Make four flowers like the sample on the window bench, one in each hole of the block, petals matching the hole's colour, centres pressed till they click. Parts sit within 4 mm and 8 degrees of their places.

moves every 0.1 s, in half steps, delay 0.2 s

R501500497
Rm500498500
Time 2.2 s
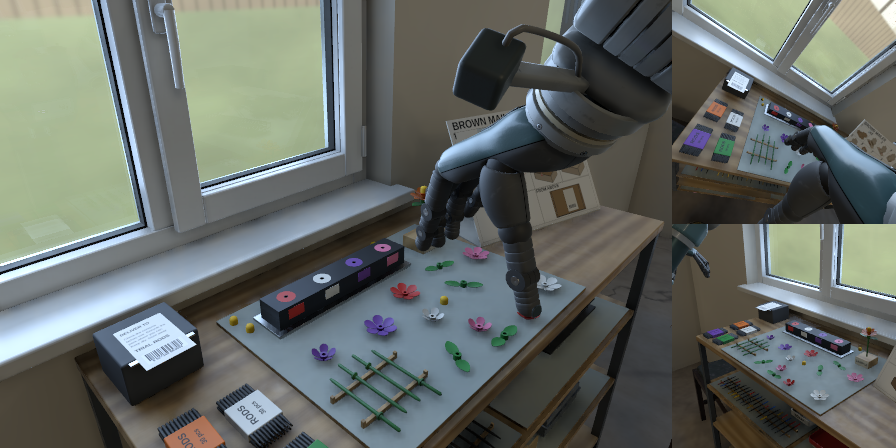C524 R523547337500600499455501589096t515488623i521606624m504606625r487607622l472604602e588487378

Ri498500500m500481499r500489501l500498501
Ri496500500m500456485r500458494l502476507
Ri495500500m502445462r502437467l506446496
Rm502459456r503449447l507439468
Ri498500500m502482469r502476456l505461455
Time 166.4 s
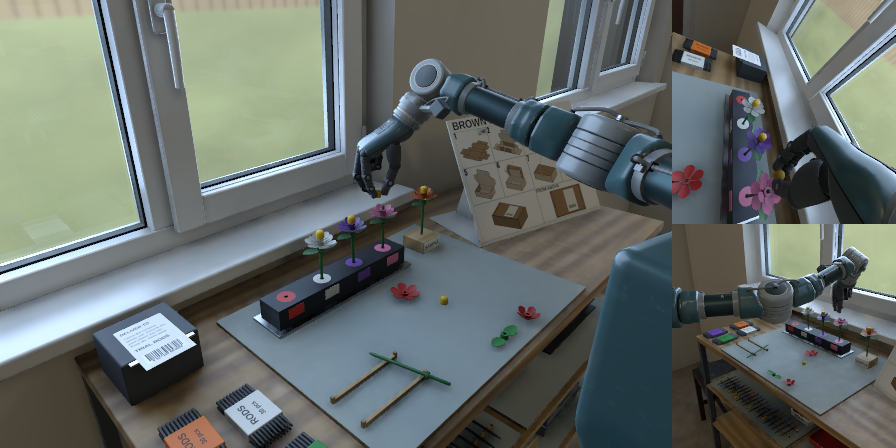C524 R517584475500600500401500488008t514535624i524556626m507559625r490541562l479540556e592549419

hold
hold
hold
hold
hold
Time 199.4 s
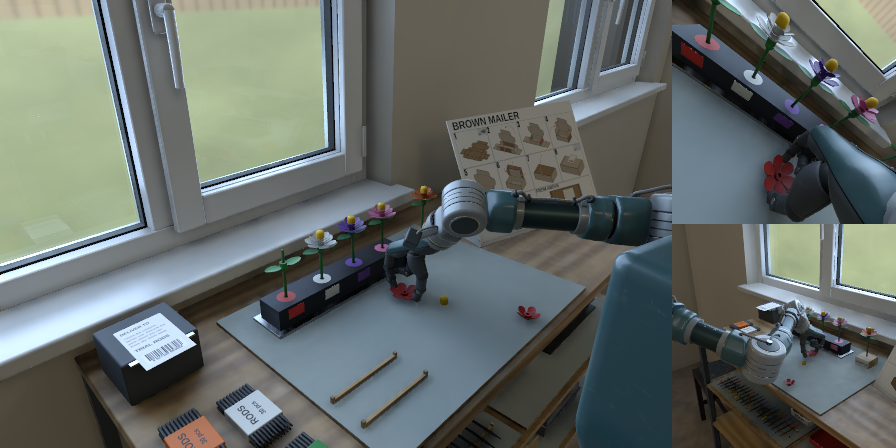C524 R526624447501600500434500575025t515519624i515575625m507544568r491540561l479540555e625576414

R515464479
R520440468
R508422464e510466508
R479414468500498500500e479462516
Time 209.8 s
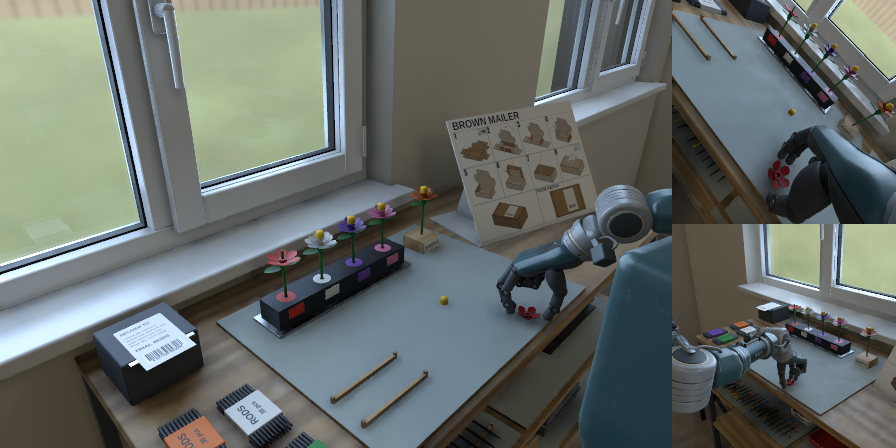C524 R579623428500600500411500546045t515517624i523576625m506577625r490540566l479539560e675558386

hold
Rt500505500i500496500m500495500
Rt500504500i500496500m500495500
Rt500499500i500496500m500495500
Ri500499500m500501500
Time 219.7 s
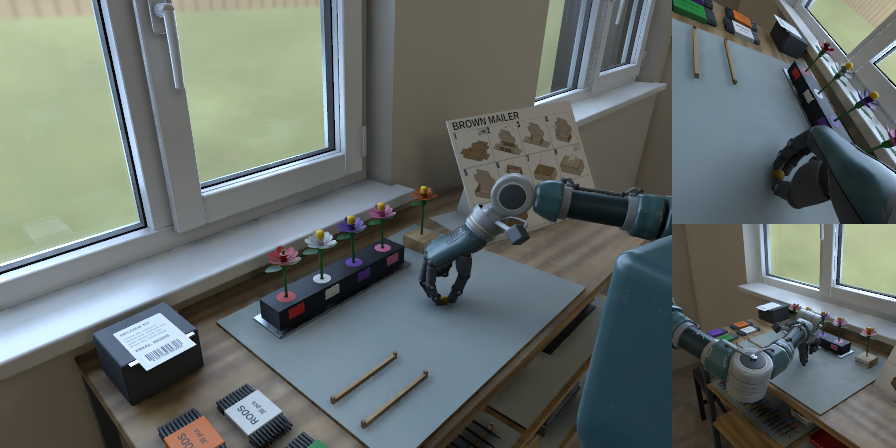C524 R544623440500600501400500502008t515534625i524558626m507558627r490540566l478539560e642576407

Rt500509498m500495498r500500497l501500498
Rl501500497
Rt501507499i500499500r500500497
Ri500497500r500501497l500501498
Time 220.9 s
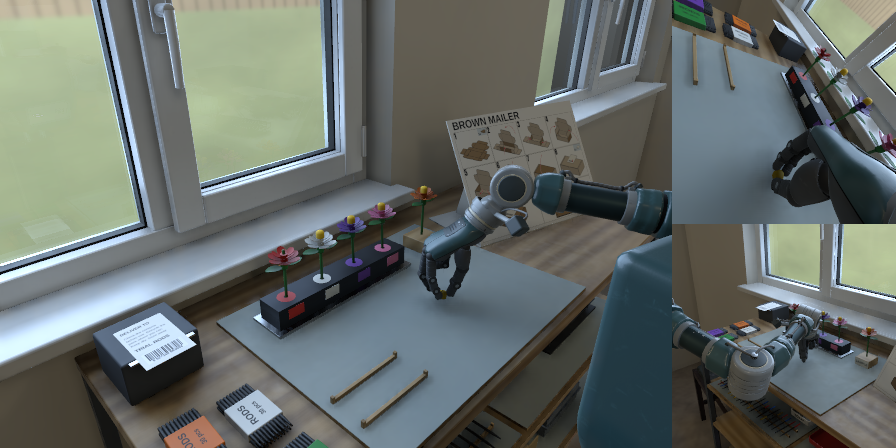C524 R541616440500600500400500501007t515535625i524557626m507558626r490541561l479540555e639574410

R414436484500494500500e422474531
R411442483500494500500e417474527
R409446485500494500500
R407450484500494500500
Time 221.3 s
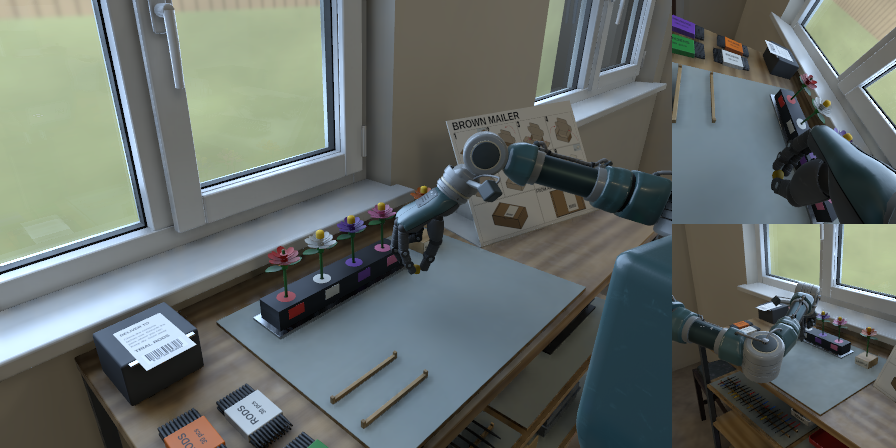C524 R525602438500600500400500497007t515535625i524557626m507558626r490541561l479540555e623569416

R404454483503494501500
R404456483503494501500
R402460484501494502500
R399464484500494500500
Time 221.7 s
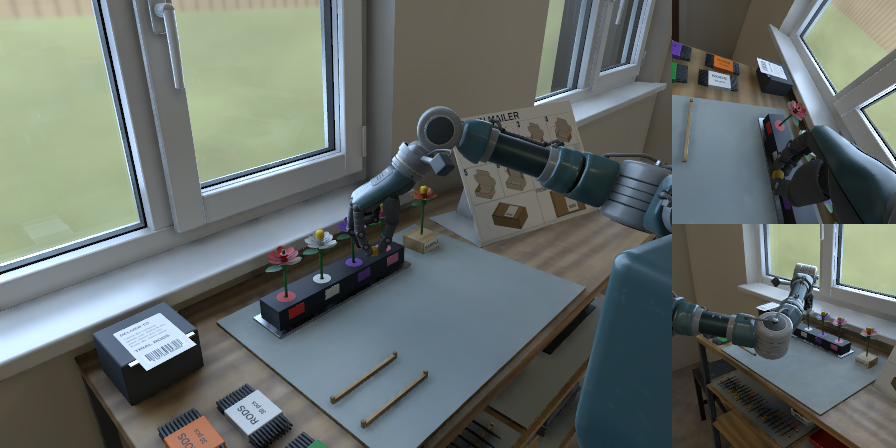C524 R506592435500600501400500493007t515535625i524557626m507558626r490541561l479540555e603564419

R401472483500496500500
R405476482501496502500
R416486485501496502500
R432496487501496502500e429476479
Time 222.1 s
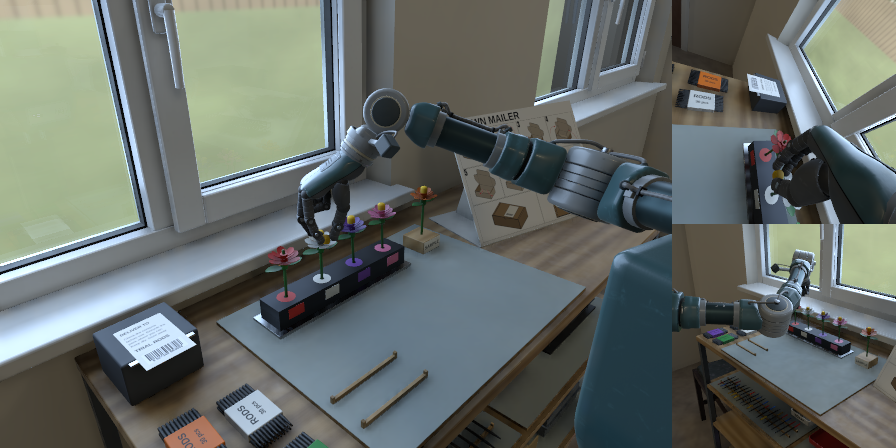C524 R485585433501600500401501489007t515535625i524557626m507558626r490541561l479540555e582559416

R454506491e456488483
R475512495
R491510497500500500500
hold
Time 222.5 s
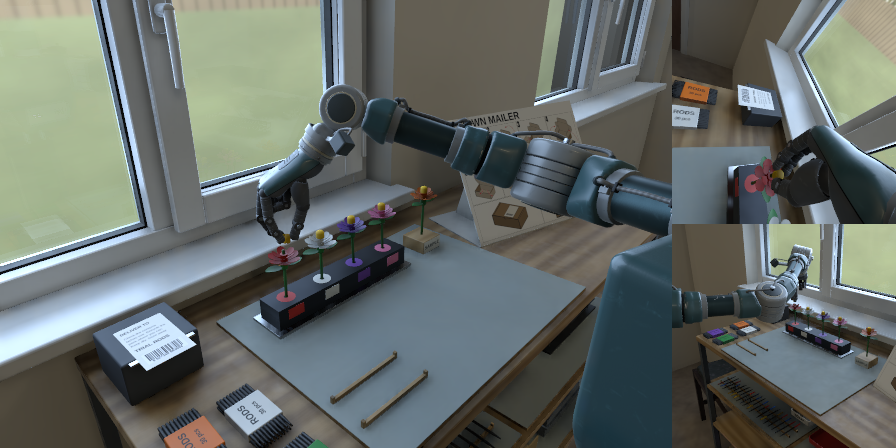C524 R473585431500600501401500487007t515535625i524557626m507558626r490541561l479540555e572556413

hold
hold
hold
R501502497502500496500t499506498i499498499r500500499
R501506497503500493500
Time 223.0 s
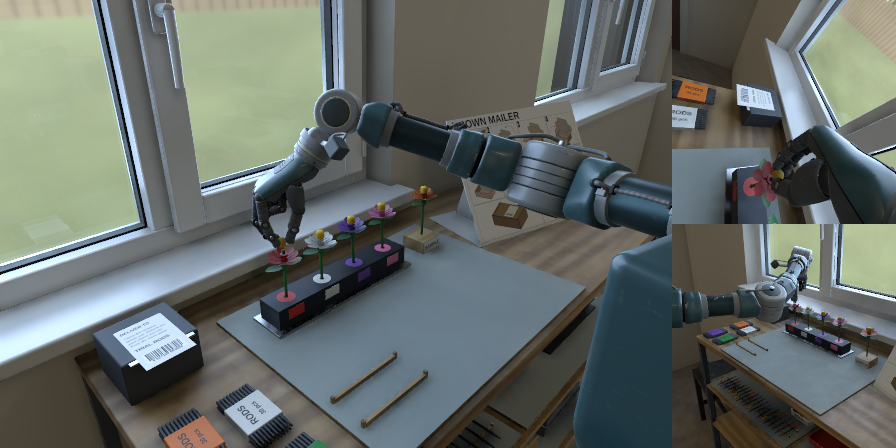C524 R472586431500600501401500487007t515535625i524557626m507558626r490541561l479540555e572556412

R498510497503500493500
R499512498
R501510497
R501508497
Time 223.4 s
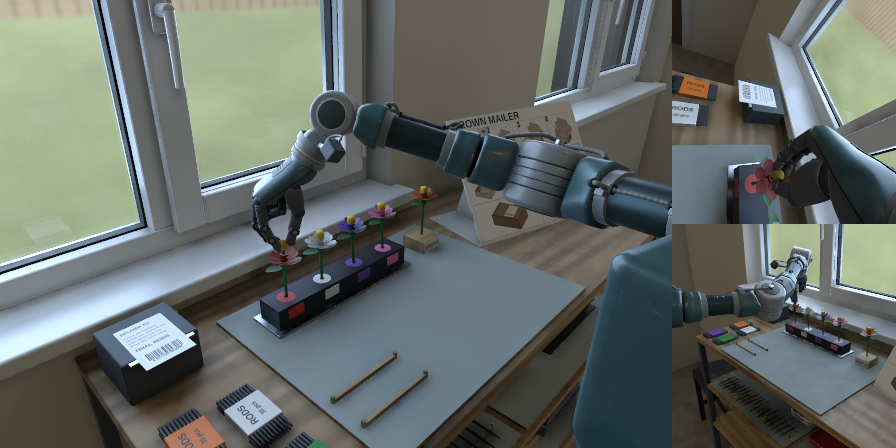C524 R472588431504600502401504487007t514535625i524557626m507558626r490541561l479540555e570556412

R501504497
R502502499
hold
hold
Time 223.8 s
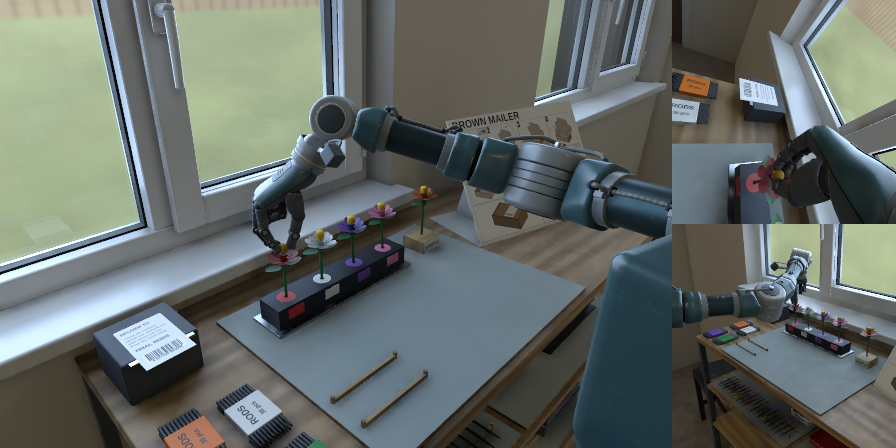C524 R472589431504600502401504487007t514535625i524557626m507558626r490541561l479540555e570557412

hold
Rt500503499i500499499m500498499
Rt500501500i500499500m500499500
Rt500499500i500501500m500501500
Rt500498500i500502500m500502500
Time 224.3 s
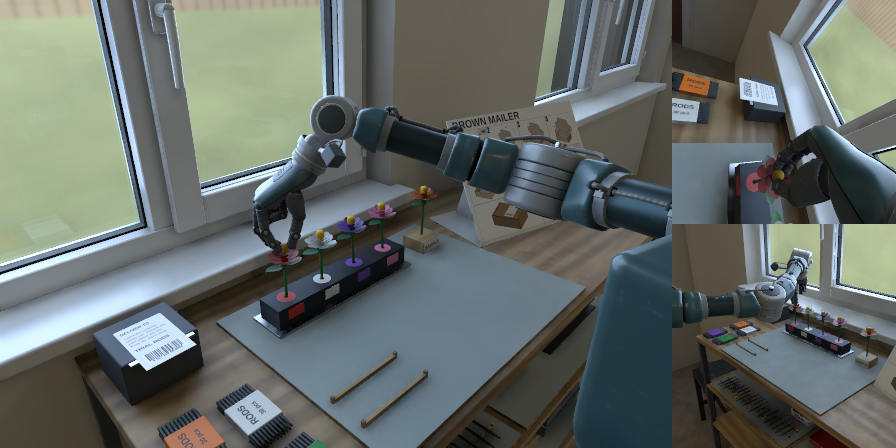C524 R472589431504600502401504487008t514534625i524557625m507558626r490541561l479540555e571557412

Rt500498500i500503500m500503500
Rt500497500i500504500m500503500
Ri500504500m500504500r500500501l500500501
Rm500502499r500500502l500500502
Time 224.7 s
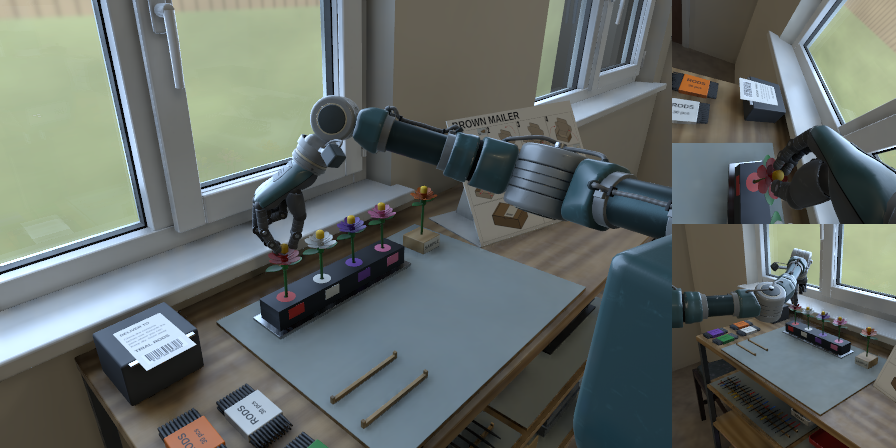C524 R472589431504600502401504487013t514532625i524559625m507560626r490541561l479540555e571557412

Rt501500499i500501500
Rt501501499r500500502l500500502
R500492496r500500502l500500502
R500480496r500500502
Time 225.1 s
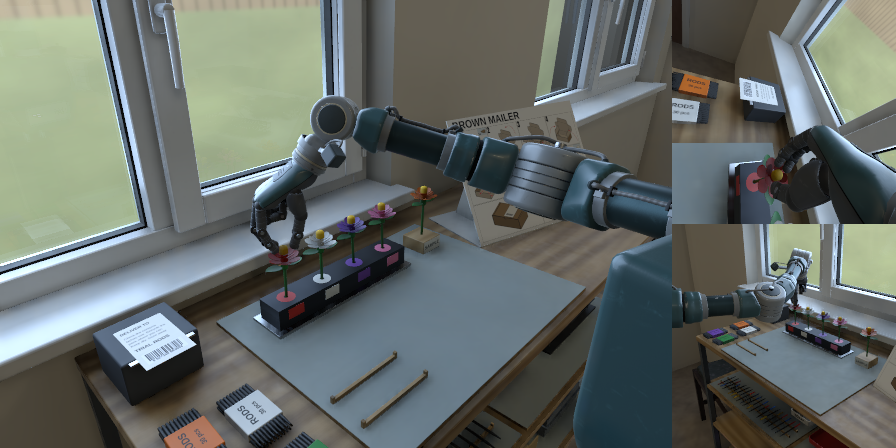C524 R472589431504600502401504487017t515531624i524562625m507563625r490541563l478540557e571557412

R500472496r500500502
R501472497m499500500l501499501
R501480497
R499490498r500500501
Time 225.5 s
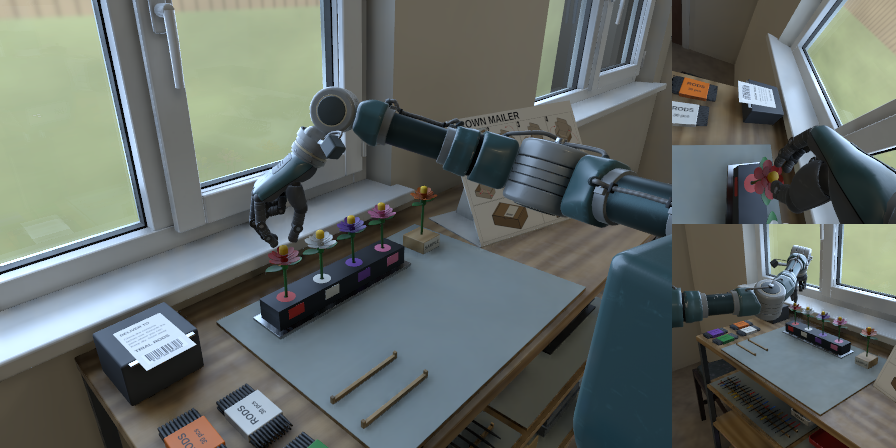C524 R472585431504600502401504487016t515531624i524562625m507563625r490541565l478540559e570554412

hold
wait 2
Rt504502500i500505501m500501501
Rt527512497i502526501m501513504r500499505l500500501
Rt545531485i503554492m501546504r498509534l500500514
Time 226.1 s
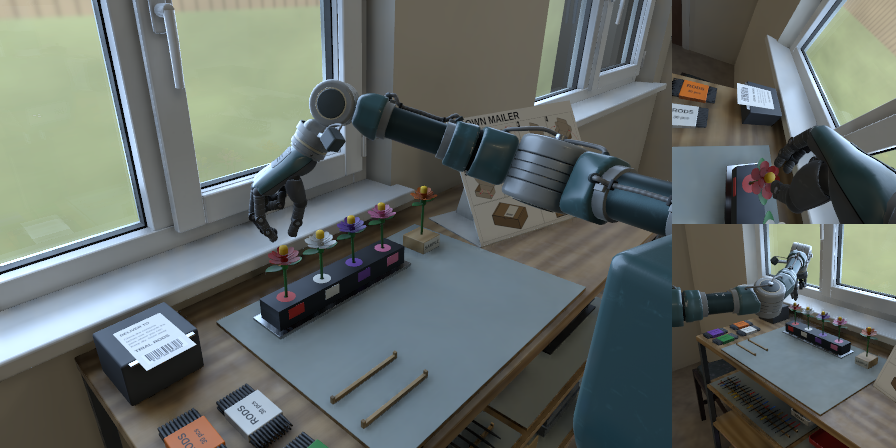C524 R472583431504600502401504487016t515531624i524562625m506563625r490541566l479539560e570554412

Rt545547469i502565479m499571490r494551554l492521540
Rt521555458i501550475m498567479r493594532l482563537
Rt494546463i500527480m498544475r495589501l481578513
Rt489527478i500511489m499520484l487562486
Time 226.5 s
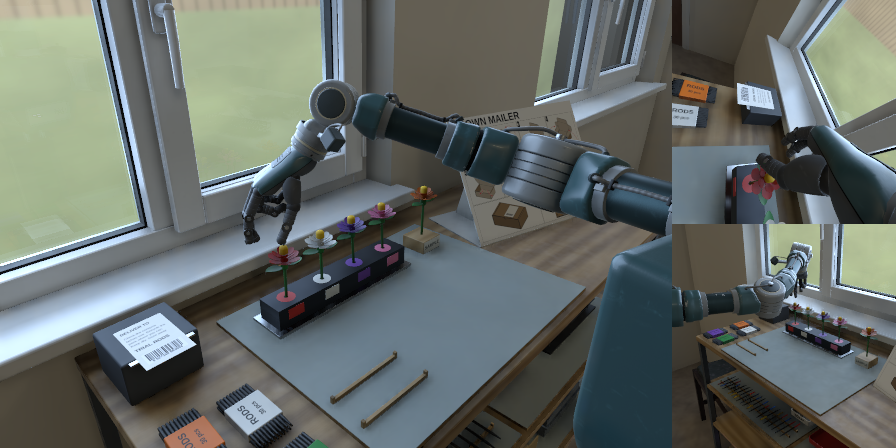C524 R472583431504600502401504487040t566567604i527624614m506621626r486566615l477546590e570554412

Rt493509493i498501499m499506494l496527484
Rt499493505i493478518m499480513r500494504l499506494
Rt495478513i490445529m499432519r502455517l502484510
Rt484465512i493419521m501402487r505413496l511441513
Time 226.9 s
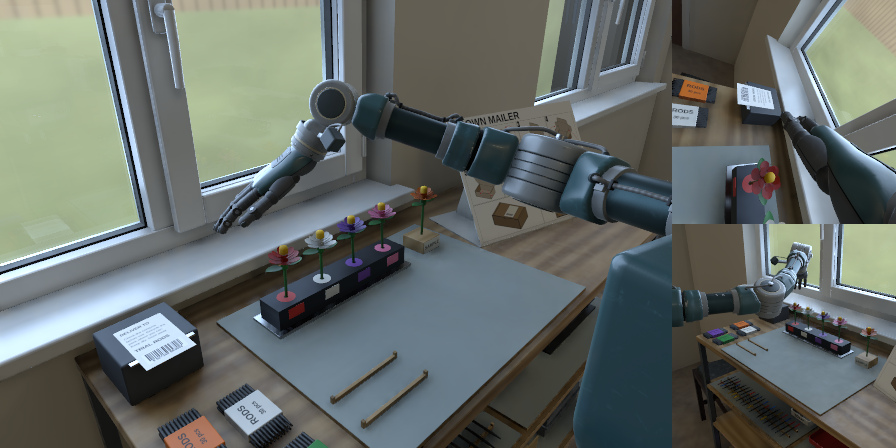C524 R472583431504600502401504487027t559602575i526639601m504650606r483638604l459620588e570554412

Rt471456502i497434508m502420458r506416459l517422483
Rt472463494m503461456r505450450l514440461
Rl510477461
Ri500497499m500498493
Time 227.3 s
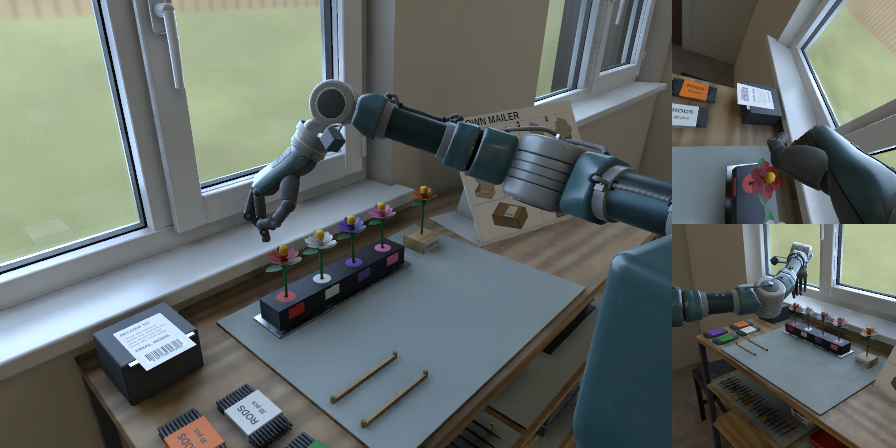C524 R472583431504600502401504487000t537562587i516559627m505547590r489544588l471547589e570554412

Rt496497498m500500495r500500495l501500495
R501498497500502500500t497497498i500495499m500500496r500501496l500500498
R501494497499504503500m500500497
R502492496500512507500i501496499
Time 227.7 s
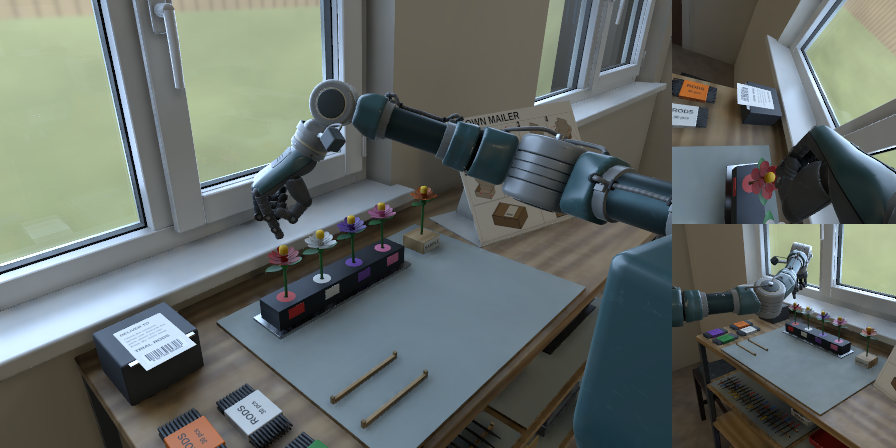C524 R472583431504600502401504487000t523546581i517552626m506543576r490540568l478539560e570554412

R502494496500520512500
R503496498500526514500
R504494500499530517500
R506496498500532519500
